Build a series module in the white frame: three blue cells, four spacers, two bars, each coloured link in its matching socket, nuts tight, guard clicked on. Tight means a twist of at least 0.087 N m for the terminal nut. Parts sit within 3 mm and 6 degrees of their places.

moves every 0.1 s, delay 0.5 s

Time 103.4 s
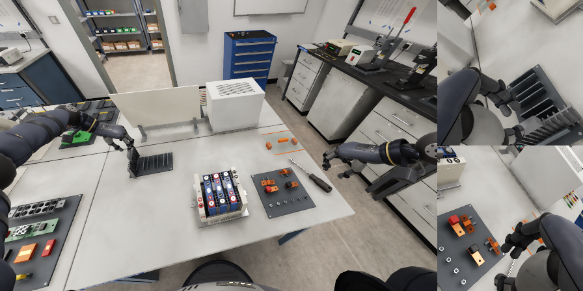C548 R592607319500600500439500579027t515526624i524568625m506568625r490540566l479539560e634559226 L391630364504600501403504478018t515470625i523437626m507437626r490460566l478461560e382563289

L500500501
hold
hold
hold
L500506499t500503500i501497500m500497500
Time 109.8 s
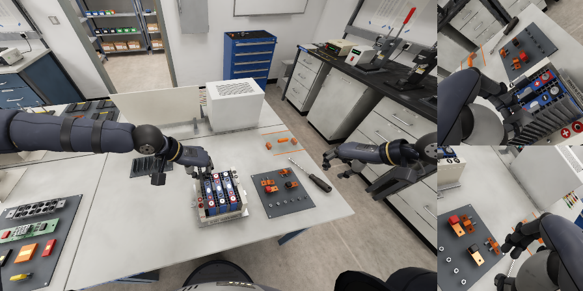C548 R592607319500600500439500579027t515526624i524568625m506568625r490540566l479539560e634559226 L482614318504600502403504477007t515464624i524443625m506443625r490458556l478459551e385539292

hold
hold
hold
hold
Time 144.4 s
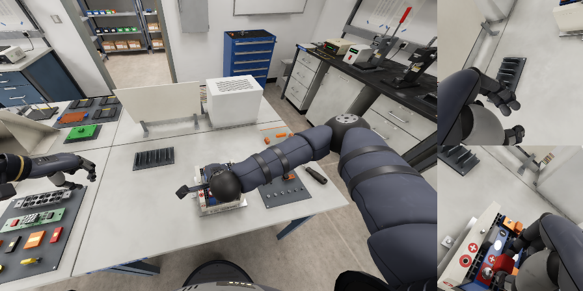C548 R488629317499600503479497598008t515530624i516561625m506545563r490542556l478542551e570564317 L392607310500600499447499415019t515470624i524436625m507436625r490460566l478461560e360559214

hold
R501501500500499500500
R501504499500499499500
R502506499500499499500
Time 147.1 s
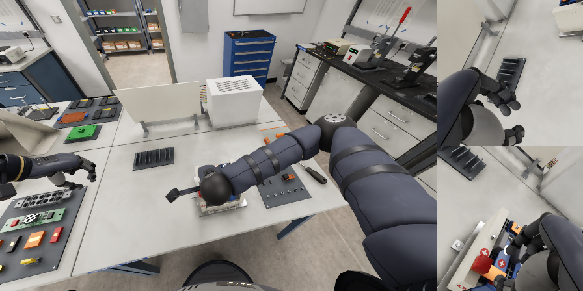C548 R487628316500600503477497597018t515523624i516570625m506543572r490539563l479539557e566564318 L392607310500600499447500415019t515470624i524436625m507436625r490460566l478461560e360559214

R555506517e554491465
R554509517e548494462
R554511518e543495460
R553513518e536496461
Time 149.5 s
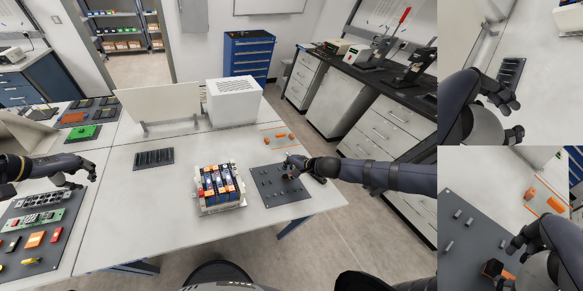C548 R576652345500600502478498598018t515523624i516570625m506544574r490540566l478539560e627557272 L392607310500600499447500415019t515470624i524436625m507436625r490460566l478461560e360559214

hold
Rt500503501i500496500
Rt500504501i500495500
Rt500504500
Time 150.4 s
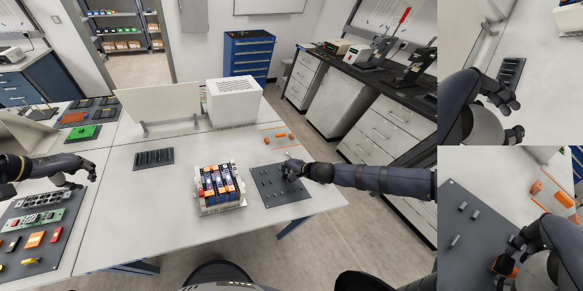C548 R576658345500600503479497598015t515525625i516567626m506544574r490540566l478539560e626561274 L392607310500600499447500415019t515470624i524436625m507436625r490460566l478461560e360559214

Rt501514495i502486495m500500497r500500497
Rm500500497r500500497l501501497
R500498500t501515496i502486496m500500497r500500497
R500491500m500500497r500500497l500500498
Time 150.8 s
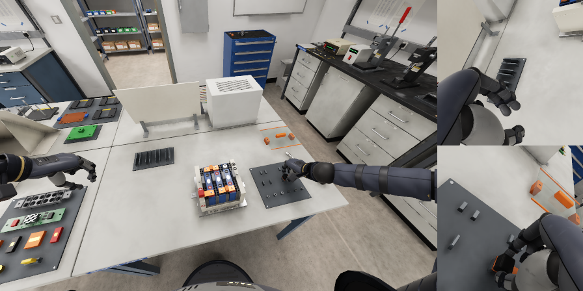C548 R576658345500600503479497598009t515529625i515563626m506544574r490540566l478539560e626561274 L392607310500600499447500415019t515470624i524436625m507436625r490460566l478461560e360559214

R499484500500499500500m500500497r500500497l500500498
R496483500500493500500i502486495m500500497r500500497l500500498
R491485500500486500500
R486488501500480500500m500500497r500501497l500501498e499490504
R483490501500476500500e497490508
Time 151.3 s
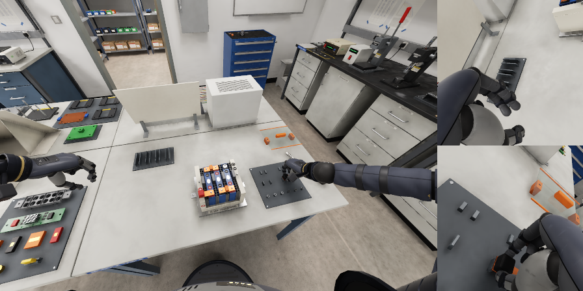C548 R576657345500600502479498598008t515530624i515562626m507544571r490540562l479540556e626561273 L392607310500600499447499415019t515470624i524436625m507436625r490460566l478461560e360559214

R484493501500478500500m500500497l500501498e494487513
R488494502500483501500
R490496501500486501500m500501498r499501499l500501498
R492496501500487500500e491487514 Le500501500
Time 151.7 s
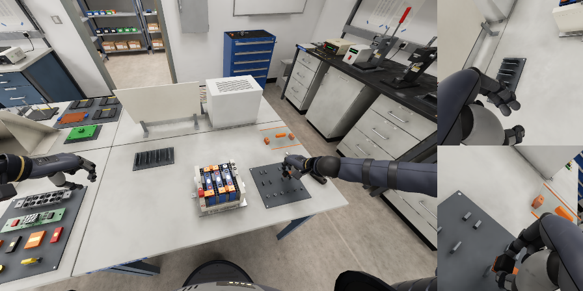C548 R574650345499600502465498593008t515530624i515562625m507544567r490540559l479540554e627557273 L392607310500600499447500415019t515470624i524436625m507436625r490460566l478461560e360559214

R490496501500485499500e498503503
R487495500500482499500m500500499r500502500e503517497
R486494500500479500500e502521498 Le500503499
R484493500500476501500e497517504
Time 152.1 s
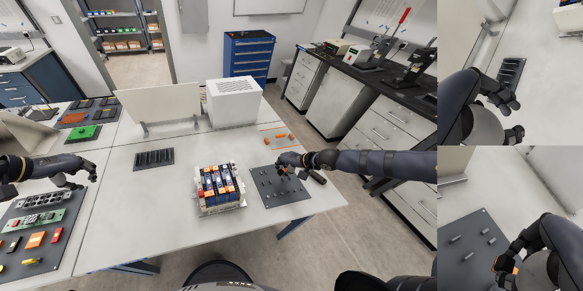C548 R567648345498600502438497579008t515530624i515562625m507544564r490541557l478541552e624552278 L392608310500600499447500415019t515470624i524436625m507436625r490460566l478461560e360559214

R481493501500472501500
R478493502500470500500
R478493502500470500500
R479493502500470500500
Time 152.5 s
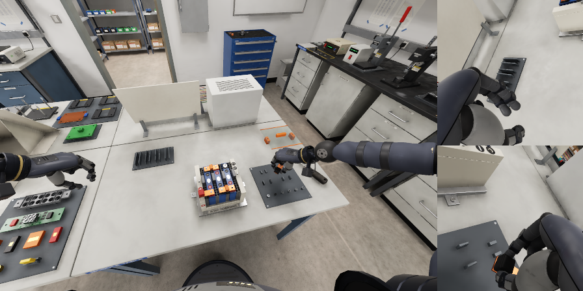C548 R562644346499600502421498561008t515530624i515562625m507545563r490543556l478542551e623550281 L392606310500600499447500415019t515470624i524436625m507436625r490460566l478461560e360559214

R479493501501470500500e479502524
R479492501501470500500
R479492502500470500500
R479493502500470500500
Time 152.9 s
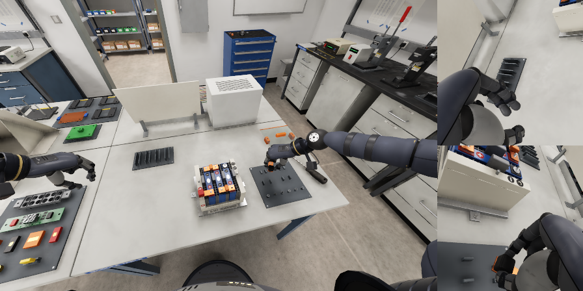C548 R554641346497600501403497523008t515530624i515562625m507545562r490543556l478542550e620557285 L392606310500600499447500415019t515470624i524436625m507436625r490460566l478461560e360559214

R479493502500470500500e469501524
R479493501500470500500e466500524
R479492501500470499500e463499524
R479493501500470499500e462499521
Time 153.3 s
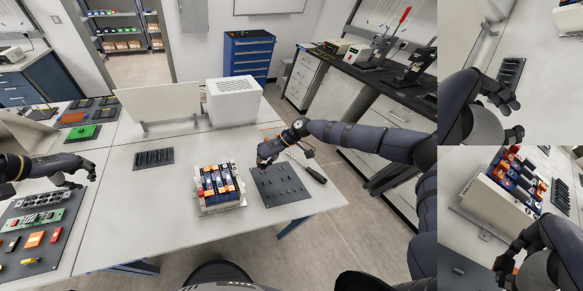C548 R544639347497600500403497478008t515530624i515562625m507545562r490543556l478542550e611559295 L392607310500600499447499415019t515470624i524436625m507436625r490460566l478461560e360559214

R479492502500470500500e461500519
R479492502500471500500e461498516
R480493501500471499500e460497514
R482494501500475499500e465498510
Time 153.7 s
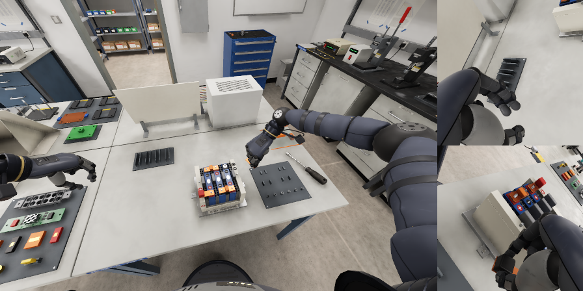C548 R535636348497600499423497436008t515530624i515562625m507545562r490543556l478542550e597561306 L392607310500600499447499415019t515470624i524436625m507436625r490460566l478461560e360559214

R486496500500480500500e472496507
R489496500500484500500e477494505
R490496501501485500500e478495505
R488497501501482499500
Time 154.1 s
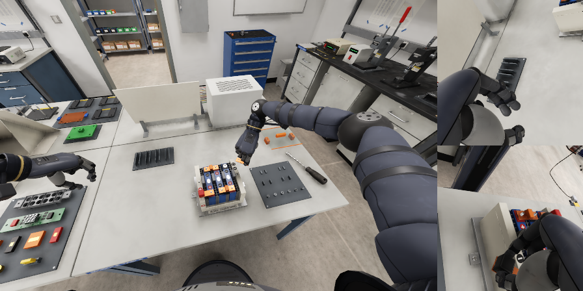C548 R526632348498600498459497409008t515530624i515562625m507545562r490543556l478542550e580560314 L392607310500600499447499415019t515470624i524436625m507436625r490460566l478461560e360559214

R485497501500478499500
R485500501500479500500
R488504500500485500500
R494504500500491500500
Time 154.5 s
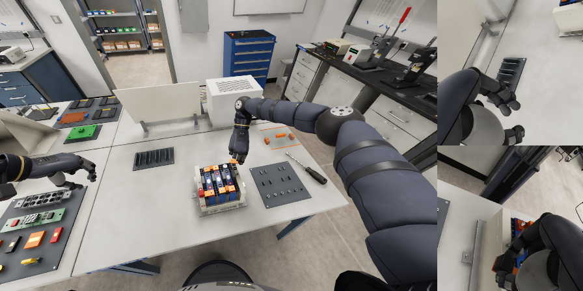C548 R520631349498600497488497401008t515530624i515562625m507545562r490543556l478542550e567559318 L392607310500600499447500415019t515470624i524436625m507436625r490460566l478461560e360559214

R499502500
hold
hold
hold
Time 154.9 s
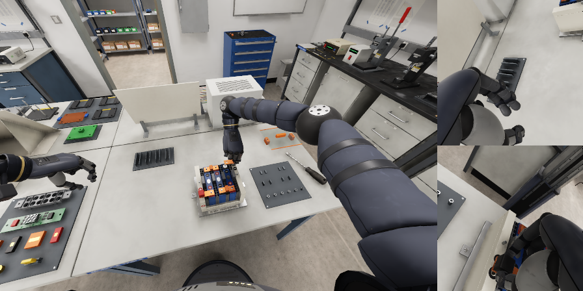C548 R514630349499600497518498402008t515530624i515562625m507545562r490543556l478542550e556559319 L392608310500600499447500415019t515470624i524436625m507436625r490460566l478461560e360559214

R499503500500501501500
R500507501499502501500
R501508501499502501500
R501507500
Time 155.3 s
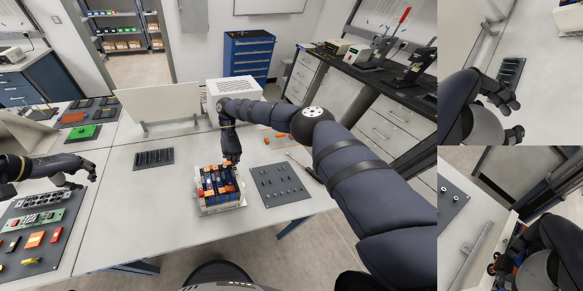C548 R513631349500600497523497403008t515530624i515562625m507545562r490543556l478542550e552560319 L392607310500600499447499415019t515470624i524436625m507436625r490460566l478461560e359559214

R500507500
R500508500
hold
R500502499
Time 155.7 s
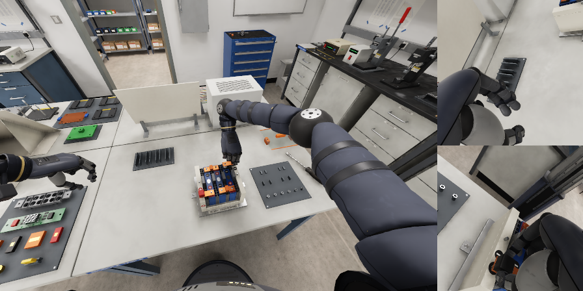C548 R513633349499600496521497402008t515530624i515562625m507545562r490543556l478542550e552561319 L392608310500600499447500415019t515470624i524436625m507436625r490460566l478461560e360559214

hold
hold
R500501500t501511497i502490497
R500500500t500504499i500496499
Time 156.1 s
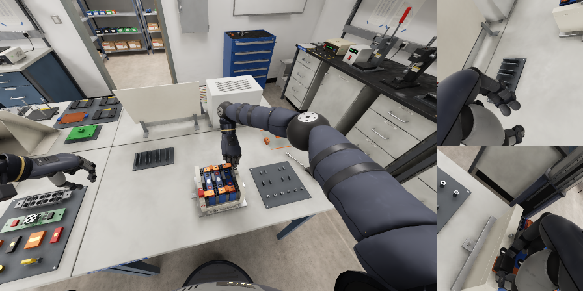C548 R513636350498600496521497402008t515530624i515562625m507545562r490543556l478542550e551563319 L392608310500600499447500415019t515470624i524436625m507436625r490460566l478461560e360559214

Rt500499500i500501500
R500499500t500498500i500502500
R500493500t500497500i500503500
R500487500501501500500t500496500i500504500e505489502
R502483499t500495500i500506500m500499505r500498503l500498504e508484502
R505482498500502500500t500497500m500498507r500499503l500499503
R510487498500506500500m499499508r500498506l501498505
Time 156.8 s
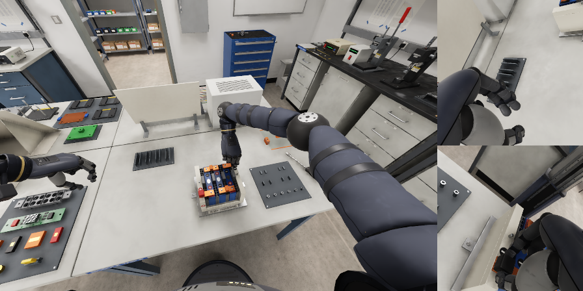C548 R513636350498600497521497402011t515529624i515563626m507545562r490543556l478542550e551563319 L392608310500600499447500415019t515470624i524436625m507436625r490460566l478461560e360559214

R515495497500509500500m499500506r500499503
R519501496500510500500m500500502r500500502l500500502
R523504495500512500500m500500502r500500502l500500502
R532508493500518500500m500500502
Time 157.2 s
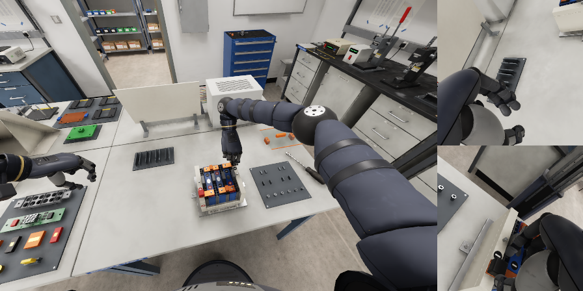C548 R513630349498600498520498402018t515524624i515569625m507544565r490542558l478541552e553559319 L392607310500600499447500415019t515470624i524436625m507436625r490460566l478461560e360559214

R542512491500523500500r500500502e551500487
R550515489500527500500r500500502l501500502e557501481
R554516488500529500500m500500501e559503475
R555516488500530500500e557504469
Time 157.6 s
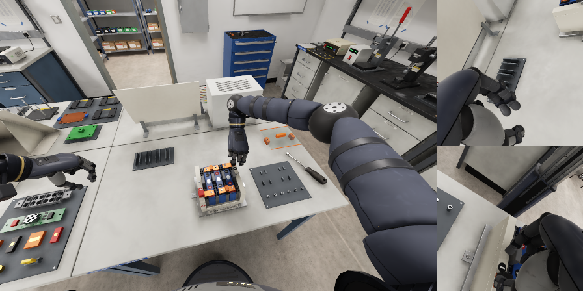C548 R520629348498600498506498400019t515523624i515571626m506543572r490541562l478540556e563557319 L392607310500600499447500415019t515470624i524436625m507436625r490460566l478461560e360559214

R554515488500530500500r500499501e552503466
R553516488500530500500e547502463
R553517488500530499500e541504463
R554516489500530499500e537503461
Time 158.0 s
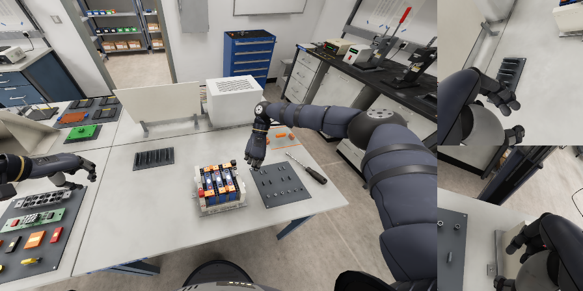C548 R539634344498600499470499405019t515523624i515571626m506543574r490541565l479539559e584557313 L392607310500600499447500415019t515470624i524436625m507436625r490460566l478461560e360559214

R553516489500530500500e532502462
R551518489500528500500e526504464
R545519490500525499500e519504470
R531519493500518499500e510504483
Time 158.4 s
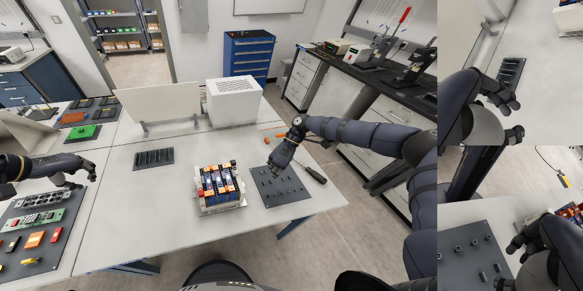C548 R563642339499600500430499428019t515523624i515571626m506543574r490540566l479539559e607559299 L392607310500600499447500415019t515470624i524436625m507436625r490460566l478461560e360559214

R517517496500510500500
R507510499
hold
R500500500
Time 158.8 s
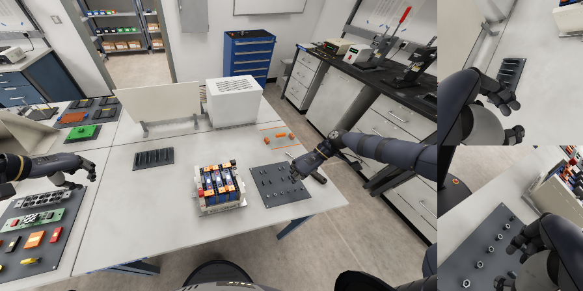C548 R586649334500600500406500465019t515523624i515571626m506543574r490540566l479539559e621560282 L392607310500600499447500415019t515470624i524436625m507436625r490460566l478461560e359559214

R500500500500500499500
hold
hold
R500508500t500504500i500496500
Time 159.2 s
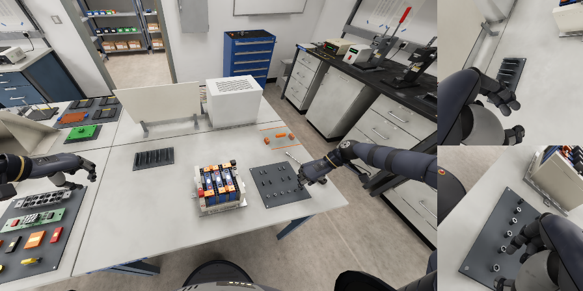C548 R593655332500600500402500478019t515523624i515571626m506543574r490540566l479539559e624562277 L392607310500600499447500415019t515470624i524436625m507436625r490460566l478461560e360559214

R499516500t500505500i500495500
R499516500500500501500t500505500i500495500
R500512500t500502499
Rt500506498i500493498m500500499r500500499l500500499
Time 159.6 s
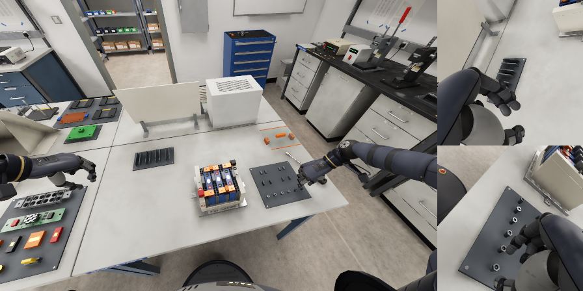C548 R593655332501600500402501478019t515523624i515571626m506543574r490540566l479539559e624562278 L392607310500600499447500415019t515470624i524436625m507436625r490460566l478461560e360559214

R500502500t500502499i500497499m500501500r500499500l500499500
Rt501506499i501494498m500500498r500500499l500500499
Rt501509498i501491497m500500497r500500497l500500497
Rt500498501i500501501m500500501r500500501l500500501
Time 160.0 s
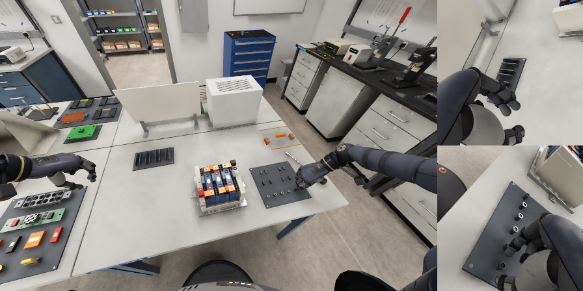C548 R593661332500600500402500478011t515528624i516566626m506543574r490540566l479539559e622565279 L392607310500600499447500415019t515470624i524436625m507436625r490460566l478461560e360559214

R500499500t499494502i499507502
R500499500500499499500t500498501i500503501m500500502r500500501l500500502
Rt500507498i500494498m500500497r500501498l501501498
Rt500503500i500499500m500500501r500501500l501500500
